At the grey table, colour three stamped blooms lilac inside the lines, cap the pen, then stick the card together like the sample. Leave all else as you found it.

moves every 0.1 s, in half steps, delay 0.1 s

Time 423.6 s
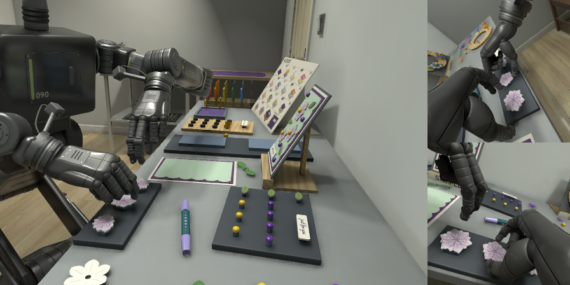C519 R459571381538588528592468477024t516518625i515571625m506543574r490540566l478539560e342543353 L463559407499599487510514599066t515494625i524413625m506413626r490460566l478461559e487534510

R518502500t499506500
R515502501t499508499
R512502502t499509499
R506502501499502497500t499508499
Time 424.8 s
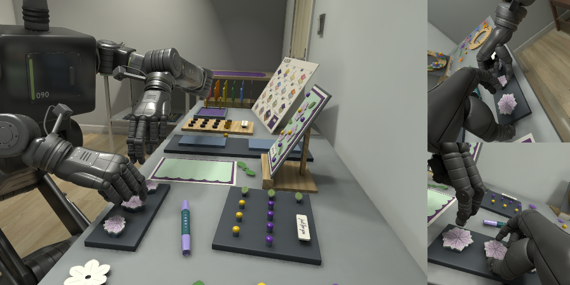C519 R462571380539588527591467476018t515524624i515571625m506543574r490540566l478539560e345544354 L463559407499599487510514599066t515494625i524413625m506413626r490460566l478461559e487534510

R495498502496486498500t499504499 L501502498
R491498500495476497500 L504508493500502500500
R492498498496480495500t499501500 L506516483
Rt499500500 L507522477500504500500
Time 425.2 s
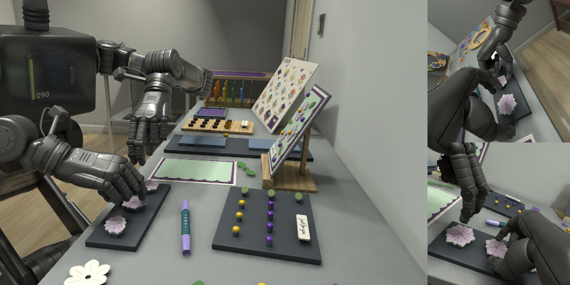C519 R461572380537588529593466486015t515527624i515571625m506543574r490540566l478539560e343542353 L463561406499599487511513599066t515494625i524413625m506413626r490460566l478461559e487535509

Rt500499500 L508528475
Rt500498500 L508528480498504499500
Rt500497501 L506526488
Rt500496501 L503522495
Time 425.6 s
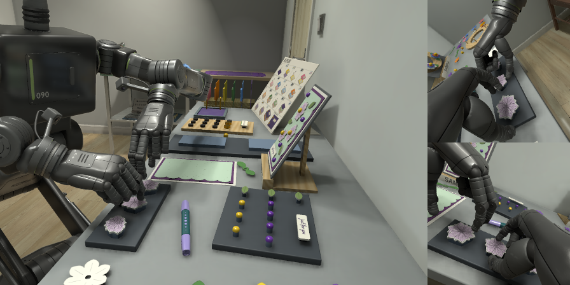C519 R460572380537588530593465488015t514527624i515571625m506543574r490540566l478539560e343542353 L465566400499599486513514598066t515494625i524413625m506413626r490460566l478461559e485538506

Rt500496501 L501518498
Rt500495501 L500510500
L499504502
Rt501494501
